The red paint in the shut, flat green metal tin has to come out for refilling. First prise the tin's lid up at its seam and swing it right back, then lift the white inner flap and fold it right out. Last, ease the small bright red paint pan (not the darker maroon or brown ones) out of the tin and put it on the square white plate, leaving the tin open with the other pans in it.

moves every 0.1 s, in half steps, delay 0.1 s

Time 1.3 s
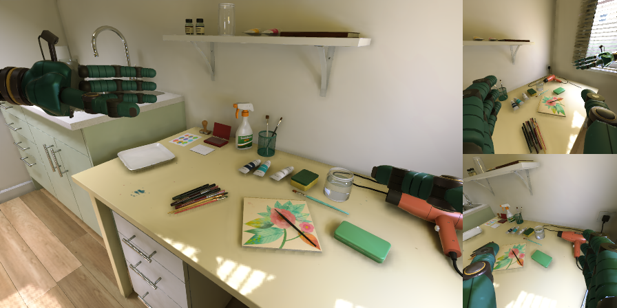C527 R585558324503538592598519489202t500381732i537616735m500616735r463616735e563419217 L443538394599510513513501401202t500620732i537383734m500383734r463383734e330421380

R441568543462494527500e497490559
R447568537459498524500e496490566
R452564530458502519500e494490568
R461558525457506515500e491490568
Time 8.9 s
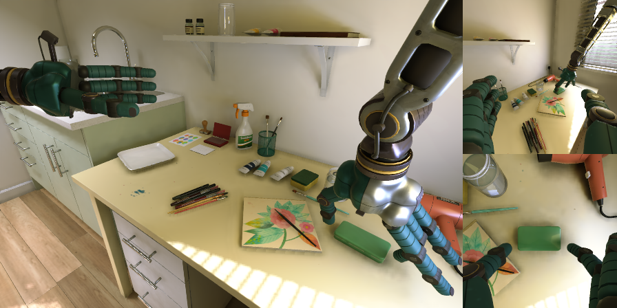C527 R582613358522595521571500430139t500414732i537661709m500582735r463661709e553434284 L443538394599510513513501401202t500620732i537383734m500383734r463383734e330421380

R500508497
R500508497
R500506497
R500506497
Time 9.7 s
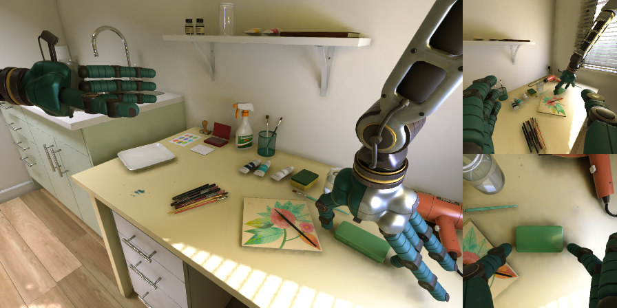C527 R582618358522595521571500429139t500414732i537661709m500582735r463661709e554438285 L443538394599510513513500401202t500620732i537383734m500383734r463383734e330421379

R500506497
R500506497
R500508497
R500498497
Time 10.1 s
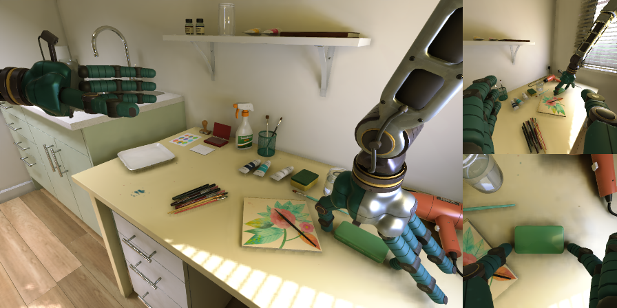C527 R582619358522595522571500429140t500415732i537661709m500582734r463661709e554440285 L443538394599510513513501401202t500620732i537383734m500383734r463383734e330421380

hold
hold
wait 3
Rt500502500i500503497m500498500r500503497
R497498497t500505500m500495500
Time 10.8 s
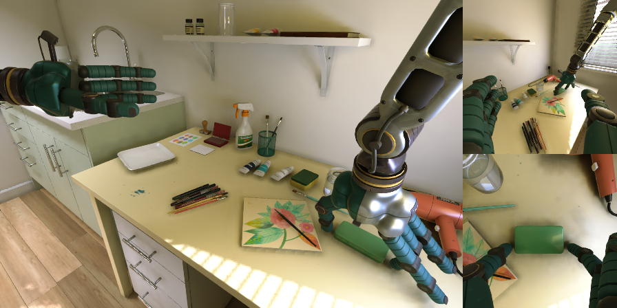C527 R582619358522595522571500429140t500415732i537661709m500583734r463661709e554439285 L443538394599510513513501401202t500620732i537383734m500383734r463383734e330421380

hold
Rm500494500
Rt500503500m500494500
hold
Rt500503500m500494500
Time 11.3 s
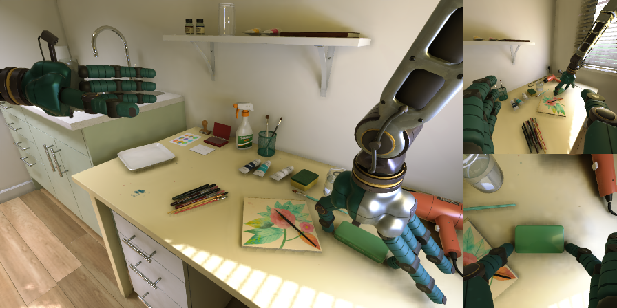C527 R582619358522595522571500429129t500419732i537660710m500576734r463660710e554439285 L443538394599510513513501401202t500620732i537383734m500383734r463383734e330421380

R500498497t500504500m500494500
hold
Rt500504500m500494500
Rt500504500m500499500
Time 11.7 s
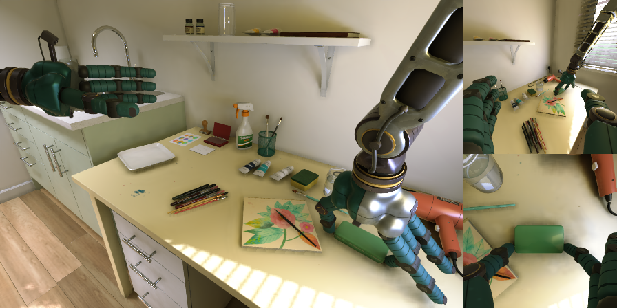C527 R582619358522595522571500429121t500422732i537660710m500571734r463660710e554439285 L443538394599510513513501401202t500620732i537383734m500383734r463383734e330421380

hold
Rt500501500i500502498m500497500r500503498
Ri500500499r500500499
Ri500499501m500495500r500498501
Rr500495504
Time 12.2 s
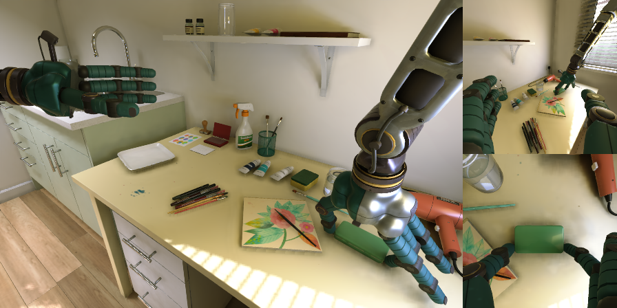C527 R582619358522595521571500429120t500422732i537656714m500571734r463660710e554439285 L443538394599510513513501401202t500620732i537383734m500383734r463383734e330421380

Rt500501500i500502498r500493506
R500494497
R501490499
R506482497503502500500i500496503r500498502
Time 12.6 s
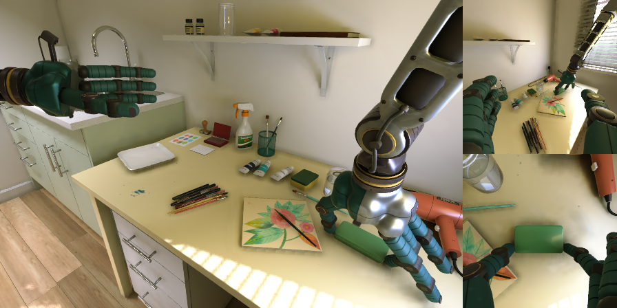C527 R582619358522595522571500429120t500422731i537658712m500570734r463653716e554439285 L443538394599510513513500401202t500620732i537383734m500383734r463383734e330421380

R507476496
R512472495i500495504
R514472498r500501499
R520470504
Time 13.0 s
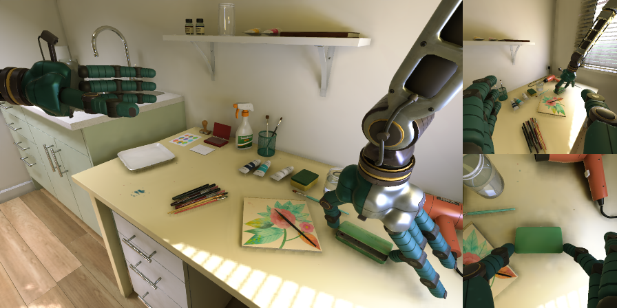C527 R585613358522595523570501429120t500422731i537653716m500570734r463653717e554435283 L443538394599510513513501401202t500620732i537383734m500383734r463383734e330421380

R524468505499500501500
R527472508497500503500r500499500
R528476513494500505500
R529480520493500507500
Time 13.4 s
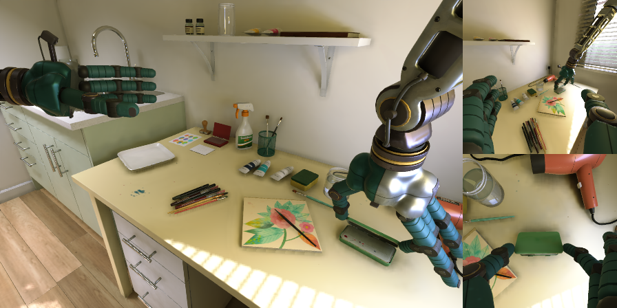C527 R591608361520596520570500429120t500422731i537652716m500570734r463652716e556435278 L443538394599510513513501401202t500620732i537383734m500383734r463383734e330421380

R527486524492500510500
R529492525491500511500
R530494527492498510500
R530502527492498510500
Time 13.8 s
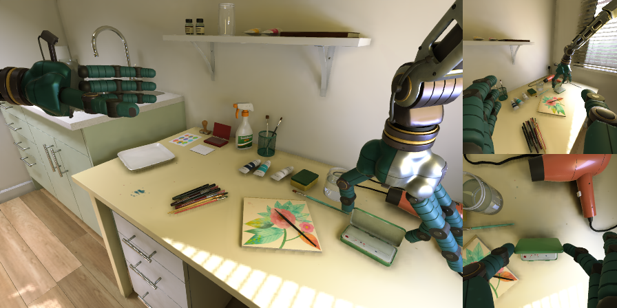C527 R596606366513598512570500429120t500422731i537652716m500570734r463652716e561445275 L443538394599510513513501401202t500620732i537383734m500383734r463383734e330421379

R529506525492500510500
R525508521494500508500
R516508515496500504500
R508506506
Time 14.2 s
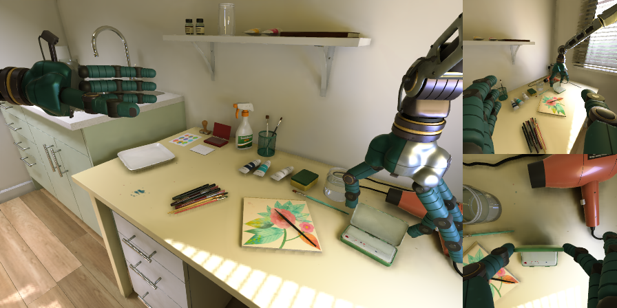C527 R601608371505600506571501429120t500422731i537652716m500570734r463652716e562458279 L443538394599510513513501401202t500620732i537383734m500383734r463383734e330421379

hold
hold
hold
hold
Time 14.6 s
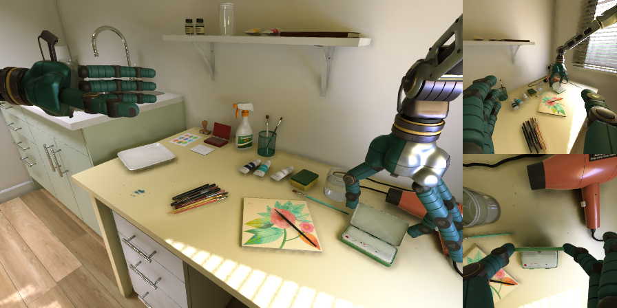C527 R602608371506600506571500429120t500422731i537652716m500570734r463652716e562458280 L443538394599510513513501401202t500620732i537383734m500383734r463383734e330421379

hold
R500496500
hold
hold
hold
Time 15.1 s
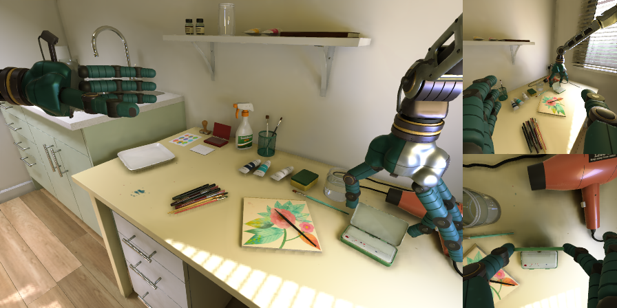C527 R602608371506600506571500429120t500422731i537652716m500570734r463652716e562458280 L443538394599510513513501401202t500620732i537383734m500383734r463383734e330421380

R499498499m500498500
Rt500501500m500499500
Rt500499500m500501500
Rt500498500m500502500
Rt500497500m500502500
R500496497t500496500m500503500
Rt500493500i500504497m500509500r500504497
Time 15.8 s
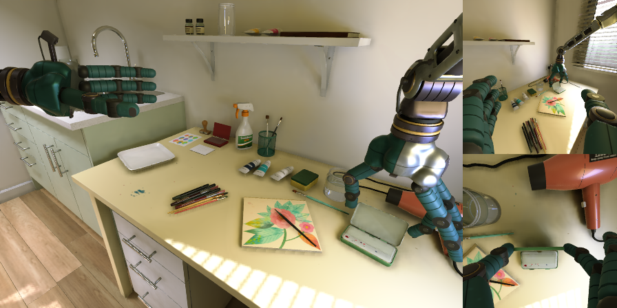C527 R602608372506600506571500429125t500419731i537652716m500572734r463652716e562458280 L443538394599510513513501401202t500620732i537383734m500383734r463383734e330421380

Rt500496500i500508494r500508494
Rt500499500i500509493r500509493
Ri500507494r500507494
Ri500504496r500505496
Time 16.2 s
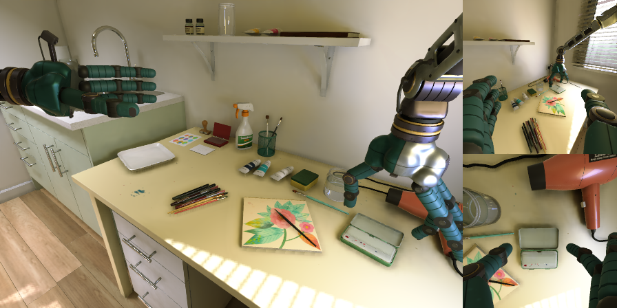C527 R602608371507600506571500429135t500416731i537661709m500580734r463661709e562458280 L443538394599510513513501401202t500620732i537383734m500383734r463383734e330421379

hold
Ri500504496
R499496499i500506494
Ri500506494
R496494496i500506494
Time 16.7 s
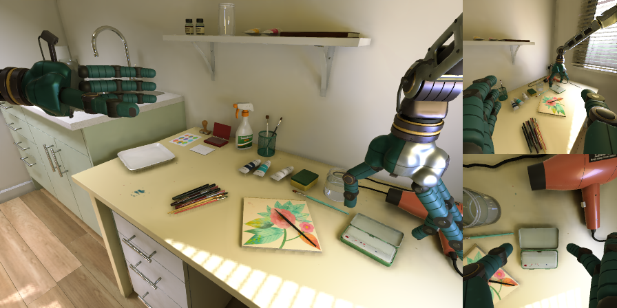C527 R602608372506600506571500429135t500417731i537660711m500580734r463664707e562458280 L443538394599510513513501401202t500620732i537383734m500383734r463383734e330421380

R491492490i500506494
R485490484
R480488478501504501500t500505500i500505496m500495500
R477488475500510503500t500510500m500489500
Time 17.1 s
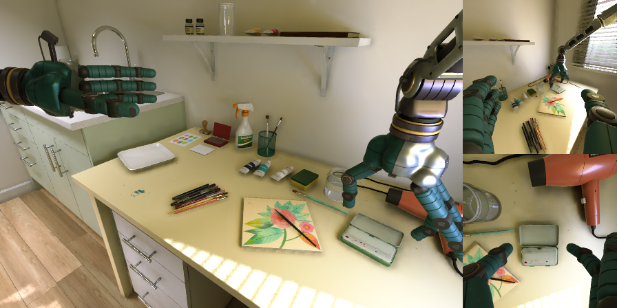C527 R599607369507600507570500428134t500417731i537660711m500580734r463664707e562454277 L443538394599510513513501401202t500620732i537383734m500383734r463383734e330421380

R479492474500518503500t500512500m500487500
R482494481499528501500m500487500
R487496485498538504500t500506500m500488500
R492496491498542504500t500504500m500488500
